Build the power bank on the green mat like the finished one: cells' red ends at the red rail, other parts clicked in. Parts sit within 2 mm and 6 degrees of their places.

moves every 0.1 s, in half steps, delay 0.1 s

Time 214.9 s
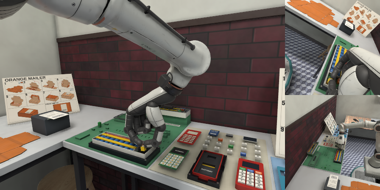C512 R502563376497599489420505559000t524552654i526580657m509562593r486560583l470558575e461472300

R498498496506506499500
R498500496512510496500
R496504495514512492500
R495512497514512492500
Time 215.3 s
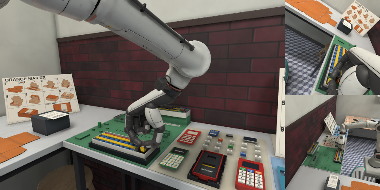C512 R502564376500600495424503564000t524552655i526580657m509562594r486560584l469557576e457471296

R497514498509508496500t501504498i501496498m500501500
R499514497504504498500m500501498r500500499l501501499
R501510498m500501497r500501498l501501498
R500506500t500502499i500498499m500500499r500500499l500501499
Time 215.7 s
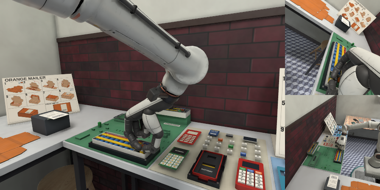C512 R502567376502600499426502568000t525552654i526580657m509563592r486560583l469558575e455470294

R498504499t500501500i500499500m500500501l500500501
Rt500499500i500501500r500500501l500499501
Rr500500501l500499501
Rt500498500i500502500m500500501
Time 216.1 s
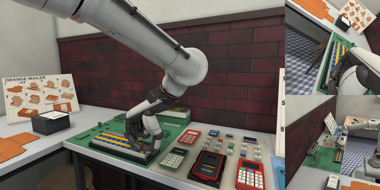C512 R502567376502600499426502568000t524552654i526580657m509563593r486560583l469558576e455470294

hold
hold
Rt501498501
hold
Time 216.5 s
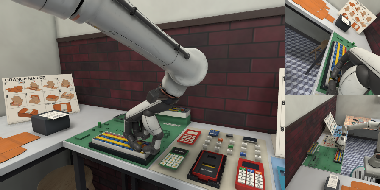C512 R501567376502600499426502568000t524551654i526582657m509563594r486560584l469557576e455470294

hold
R501486498500502500500t500497501i500501500
R502476497502508501500
R503476495502524501500t500499500i500502500m500500503r500499503l501500502
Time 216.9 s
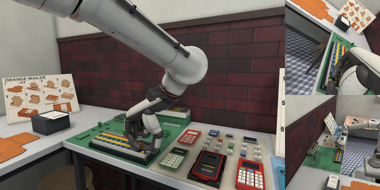C512 R502565376501600499428502569003t525548655i526583657m509563594r486560584l469557576e454469293

R502486492502542501500t500501500m500499507r500497505l501498504
R502492489503558502500m500499508r500497505l501498504
R504496486503570502500m500498506r500498504l501498504
R504498486504574500500m500500503r500500503l501500502
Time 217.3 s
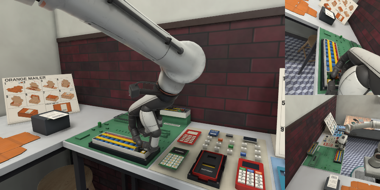C512 R502563374499600500462500592002t525549655i526584657m509561602r486556590l470555581e445467284

R502498485506576499500m500500503r500500503l501500503
R502498485506572499500m500501502
R503496488505564496500r500501502l500500502
R502498489503558495500
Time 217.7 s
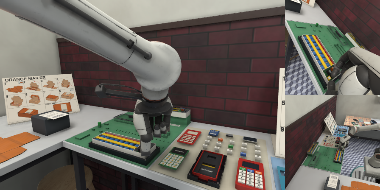C512 R503563371499600503514497599002t525549655i526584657m509562605r486557593l470555584e431468272

R499498490502550497500
R501498491502544497500
R501498494502538497500
R500498496502528497500
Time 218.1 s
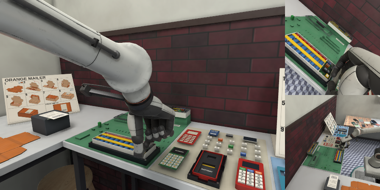C512 R504563370501600505547495588003t525549655i526584657m509562605r486557593l470555584e424470264

R499498497501518498500
hold
hold
hold
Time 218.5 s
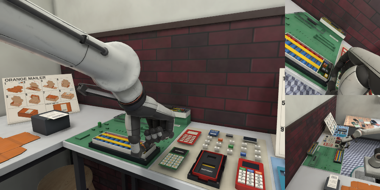C512 R503563369502600505554494584003t525549655i526584657m509562605r486557593l470555584e424470262

R491500506499498497500
R485502512
R487508510
R492516505
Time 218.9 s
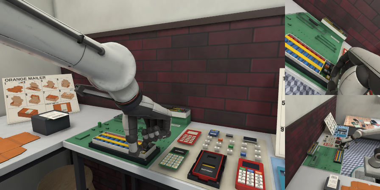C512 R502564371503600505553494584003t525549655i526584657m509562605r486557593l470555584e424470261

R497520501500500500500
R498520499
R499520497
R499522497
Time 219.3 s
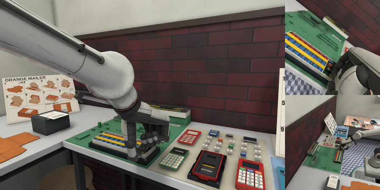C512 R501568371503600505554494584002t525549655i526583656m509562605r486557593l470555584e425470262

R499530494i499500501
R495536492
R495540490i498502503
R496544488i498502505
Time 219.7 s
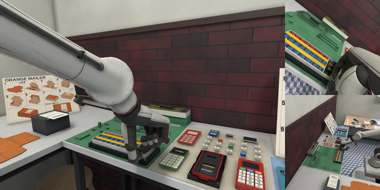C512 R501569372504600507553492584001t525549655i526582653m509562605r486557593l470555584e425470262

Ri498503506
R493538489i498503508
R494518491i498504509
R496498495i498504510
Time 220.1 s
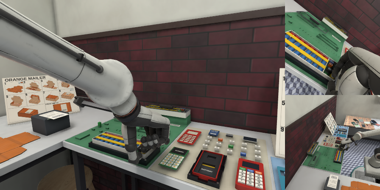C512 R501569372504600507554491584002t525549655i526582654m509562605r486557593l470555584e425470262

R499488497i498504508
R501482498
R508484495
R511486493i500500498
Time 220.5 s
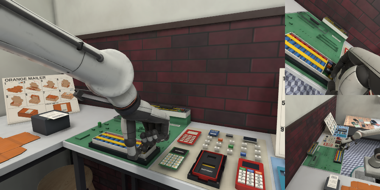C512 R501565371503600505554494584003t525549655i524586662m509562605r486557593l470555584e425470261

R515488491i501498496
R513490490i501498496
R509494494
hold
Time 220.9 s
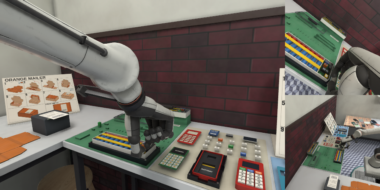C512 R504563370503600505553494584002t525549655i525584657m509562605r486557593l470555584e424470262

hold
hold
R493492512
R482484529
R465486556
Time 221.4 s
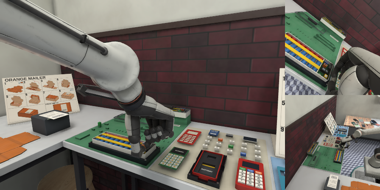C512 R503563370503600505554494584002t525549655i526584657m509562605r486557593l470555584e424470262

R449496579497500501500
R435500601
R432500611499502502500
R428500613501502503500
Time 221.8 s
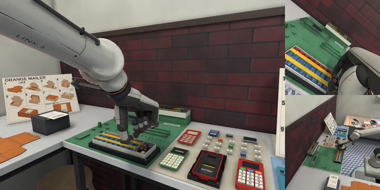C512 R491561390503600502554496584002t525549655i526584657m509562605r486557593l470555584e435468270

R427500615501500503500
R427500615501500503500
R427500615
R427500615501500503500
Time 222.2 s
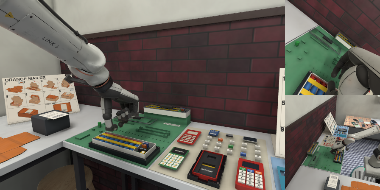C512 R478561411502600501555498584002t525549655i526584657m509562605r486557593l470555584e440467284

R429498611
R435498601502502504500
R444500588502502504500
R461510563
